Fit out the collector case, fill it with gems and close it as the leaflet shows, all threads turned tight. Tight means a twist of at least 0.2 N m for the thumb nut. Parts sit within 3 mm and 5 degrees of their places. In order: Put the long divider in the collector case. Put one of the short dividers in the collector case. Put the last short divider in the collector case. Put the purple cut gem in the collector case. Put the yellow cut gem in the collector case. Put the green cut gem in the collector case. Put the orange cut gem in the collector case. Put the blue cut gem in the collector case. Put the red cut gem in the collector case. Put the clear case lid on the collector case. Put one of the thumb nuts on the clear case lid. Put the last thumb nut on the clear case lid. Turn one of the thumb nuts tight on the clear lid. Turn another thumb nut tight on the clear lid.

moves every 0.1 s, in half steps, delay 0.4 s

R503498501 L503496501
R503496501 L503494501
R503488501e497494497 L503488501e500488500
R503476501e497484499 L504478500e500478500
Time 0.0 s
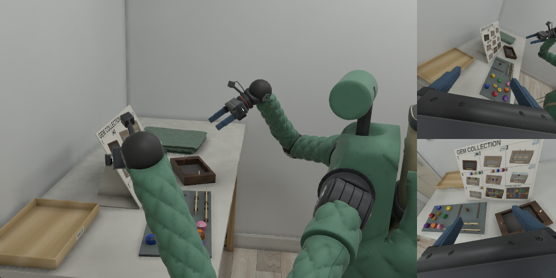C518 R509629693420557479478506597110e607677784 L458608535478541588597498525110e530680430

R503466501e499472498 L505466502e500466500
R503460501e499464498 L505456502e498458501
R503450501e497456499 L503448501e497448499
R503442503e490454498 L503442501e497440497
R503440503e488454498 L503440501e498438494
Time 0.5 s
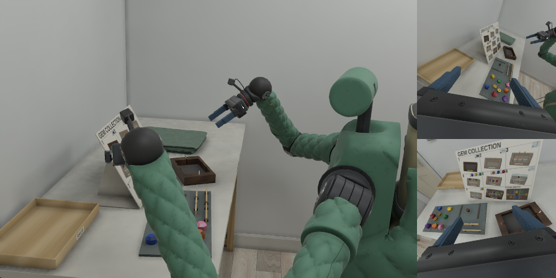C518 R509625693421557479478506597110e607673784 L458604535479541589597498525110e530676430

R503448501e490458498 L503446501e498444496
R504456500e497462499 L503456501e500456500
R504458500e499462498 L504456500e498458501
R503454501e497460499 L505452502e498452501
R503454501e497462497 L505454502e500454500
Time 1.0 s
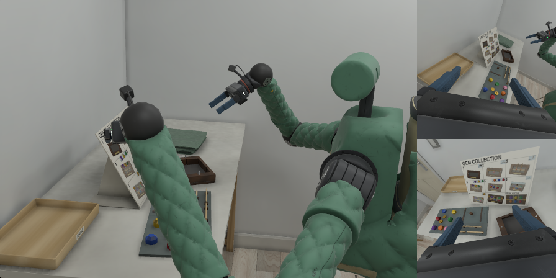C518 R509613693421557479478506597110e606663784 L457592535478541588597498525110e530664430

R503450501e495458498 L503450501e499448498
R503454501e497460499 L503454501e497452499
R503456501e497462499 L503456501e497454499
R503460501e498466496 L503458503e498458501
R503454501e497462497 L504452500e500452500
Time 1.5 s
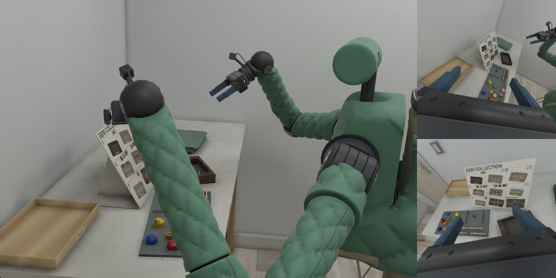C518 R509600693421557479478506597110e606649784 L458580535478541588597498525110e530651430

R503452503e497460497 L504450500e500450500
R505450502e497456499 L504450500e497448499
R504454500e497460499 L503454503e497452499
R503454501e495462498 L503454503e497452499
R503454501e497462497 L503454501e500452500
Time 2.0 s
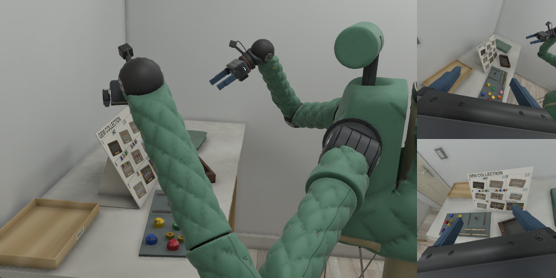C518 R508589693421557479478506597110e606638784 L457568535478541588597498525110e530640430

R503454503e497460497 L504452500e500452500
R503454501e497460499 L505452502e498452501
R503460501e501464497 L505460502e498458501
R504470500e504472498 L503470501e501468502
R505480502e501482497 L503478501e501478502
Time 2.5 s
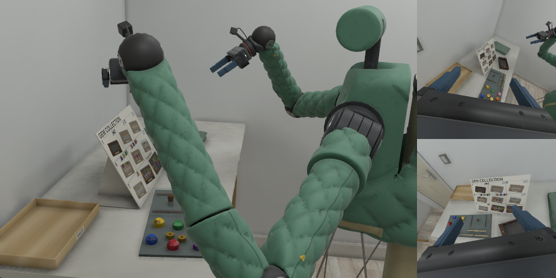C518 R509577693421557479478506597110e606626784 L457557535478541588597498525110e530628430

R503490503
hold
hold
hold
hold
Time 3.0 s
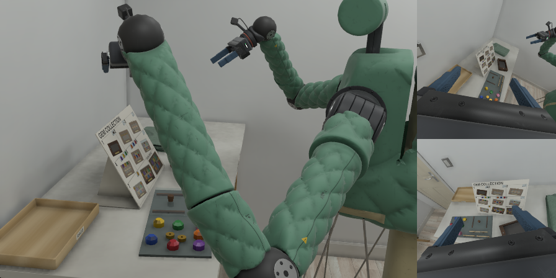C518 R509571693421557479478506597110e607619784 L458550535478541588597498525110e530622430

B499499501
B493494508
B483485521
B472475534
B463467544
B458462550
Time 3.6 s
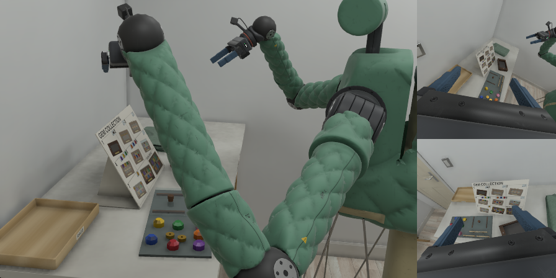C518 R508571692421557479478506597110e607619784 L458550534478541588597498525110e533622430

B459463550
B463467545
B473475533
B484486519
R493500497
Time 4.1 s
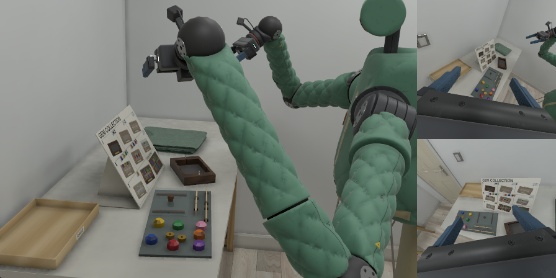C518 R517570685424557469466506594110e603619788 L486550522468541585593498536110e570622427

hold
hold
hold
hold
hold
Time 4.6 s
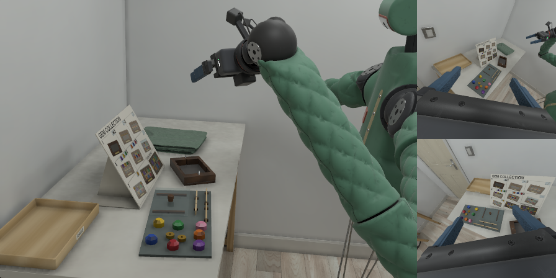C518 R521571679427557461457506590110e597620789 L507550514459542581589498546110e602622428

hold
hold
hold
hold
R502506500500498500500
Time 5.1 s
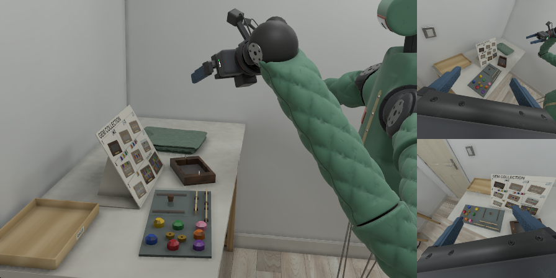C518 R522571679427557462457506590110e598619790 L508550513459541581589498546110e602622428

R499518494502494498500
R492538487503488495500
R486554480504482491500
R481574473508476488500
R478586467510472488500
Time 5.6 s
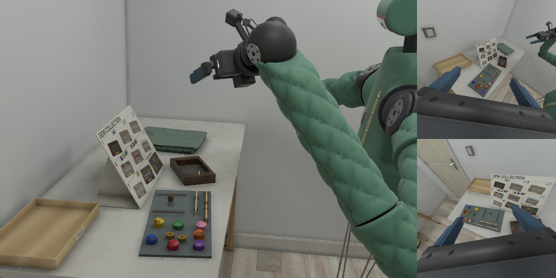C518 R521571678428557461457506590110e597620790 L507550513459541581589498546110e602622428

R476596466512470488500
R475600464512468488460
R475598464512468488460
R475598464514468487460
R476598466514468489460
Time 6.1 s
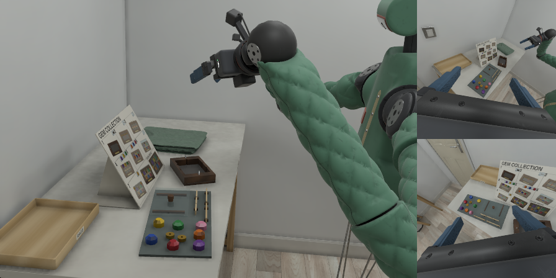C518 R516590671442566452440505580110e596630785 L507550513459541581589498546110e602622428

R474600466517466491460
R474602466517466491460
R474600466517468493474
R476598468517470495500
R474598468517468495500
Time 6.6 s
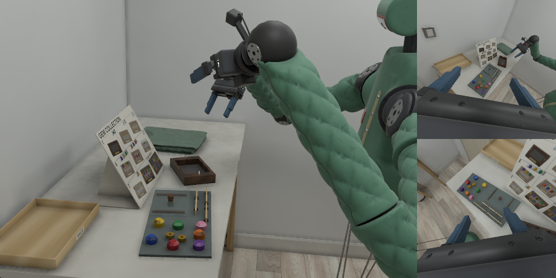C518 R509617661465578447420504559057e590639777 L507550513459541581589498546110e602622428

R474596470517468495500
R472598470518468497500
R475596472518468499500
R477594474518470499500
R482584481514474501500
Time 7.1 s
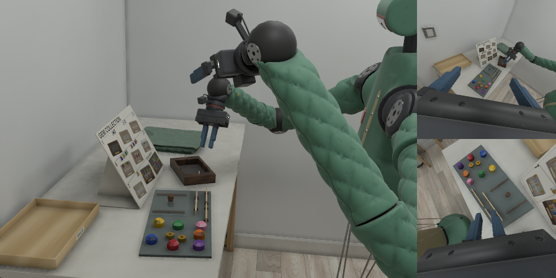C518 R501644652486587453406502533020e581646767 L507550513459541581589498546110e602622428

R485574486513476502500
R493558493510484500500
R497548496506488501500
R500534502e499518486
R502522502
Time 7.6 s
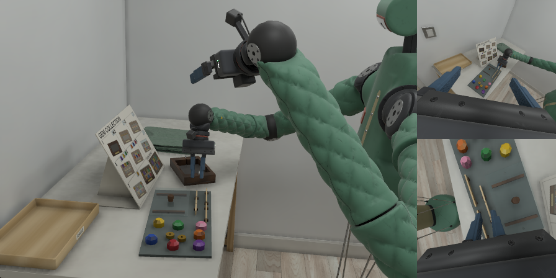C518 R495669645498593464400501507020e574650758 L507550513459541581589498546110e602622428

R502508502
hold
hold
hold
hold
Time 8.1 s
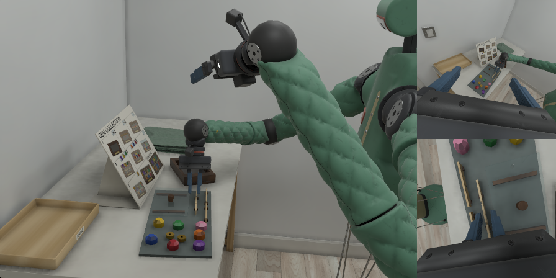C518 R493679644500595468400500500020e574653756 L507550513459541581589498546110e602622428

R502496502
R504494501
hold
hold
hold
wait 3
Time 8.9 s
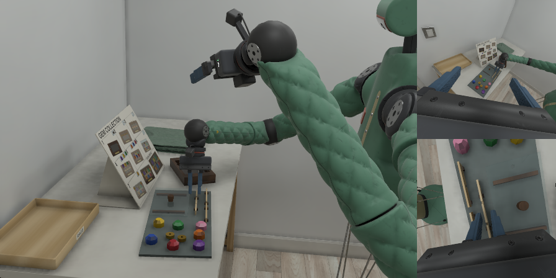C518 R494679644500595468400500500020e574653756 L507550513459541581589498546110e602622428

R506504501
R512514500502500500500
R512522500
R508528501
R502526502500500502500
R502520502
R502510502
R502506502
hold
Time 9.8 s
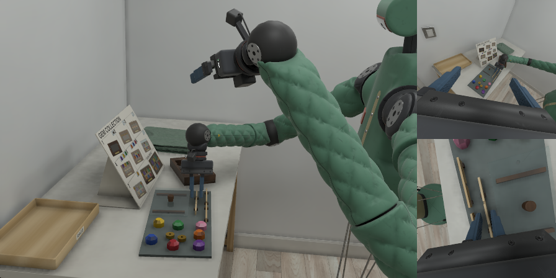C518 R495683644501595469400501500020e575654756 L507550513459541581589498546110e602622428

hold
R502498502500500500480
hold
hold
hold
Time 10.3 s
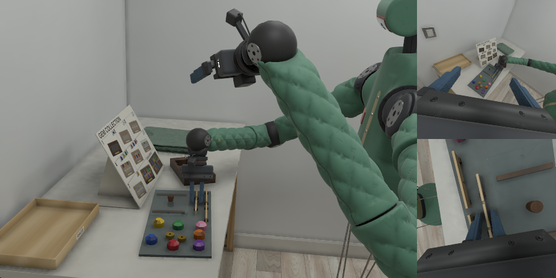C518 R495687644500595469400500500020e576656756 L507550513459541581589498546110e602622428

hold
hold
hold
hold
R502484502
R502466502
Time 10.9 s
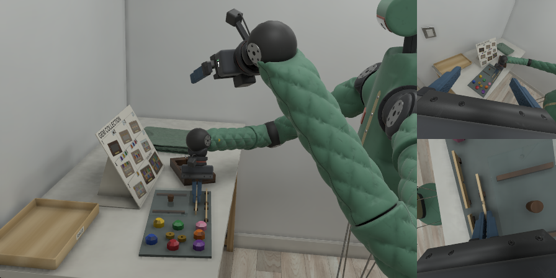C518 R495687644500595469400500500004e576656756 L507550513459541581589498546110e602622428

R502444502
R500432502500502500500
R499440506500512498500
R500456512499524496500
R502470520499532496500
R499474527499538496500
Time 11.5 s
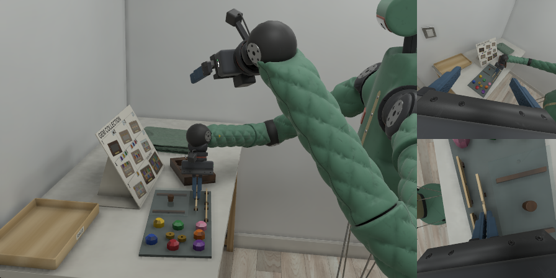C518 R496679644500595469400500500004e574652757 L507550513459541581589498546110e602622428

R497478531497540496500
R496482533497540496500
R497484537497538496500
R497488539497538496500e520506511
R497490537497538496500e520508509
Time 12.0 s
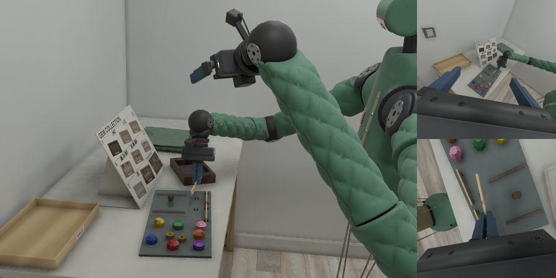C518 R495670648496595469402503522004e575650759 L507550513459541581589498546110e602622428

R497492539497540496500e520506511
R497490539498538498500e518504511
R499492541498540498500
R497494539498540498500
R497494539497540496500
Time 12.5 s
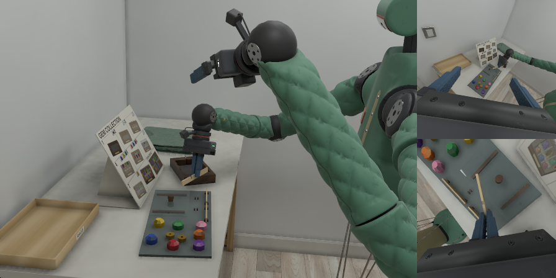C518 R493667658487595470418507557004e582651765 L507550513459541581589498546110e602622428

R497496539496538499500
R497496541496538499500
R497496541496538499500
R497496541496540499500
R497498539496540499500
